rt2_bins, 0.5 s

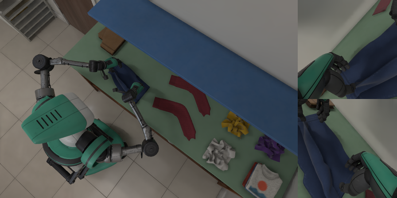R 571 -111 59, 1 -1 -100, 96 29 0, 43, tips 15 18 124, 21 76 125, 4 76 126, -12 76 122, -28 78 109. L 620 110 56, 14 -2 -99, -95 28 -14, 43, tips 15 -18 124, 21 -76 126, 4 -76 125, -13 -76 121, -27 -78 109. Base. Camera 325 -424 1219, 21 17 -96, 61 -79 0

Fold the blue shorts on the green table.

0 137 137 127 121 158 161 140 128 128 128 128 128 128 128 128 128 128 128 128 128 128 128 128 105 129 141 176 96 140 128 128 128 128 128 128 128 128 128 128 128 128 128 128 128 128 128 128
